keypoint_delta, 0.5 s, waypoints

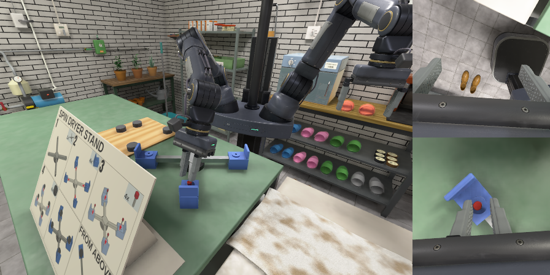R -45 343 407, -20 94 -28, -82 0 57, 24. L 474 183 527, 0 100 0, -92 0 39, 110. Base. Camera 1250, 1 48 88, 100 -2 0

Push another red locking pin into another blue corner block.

R331483579513505513506505518 L499500501501500499501499499 B500500500
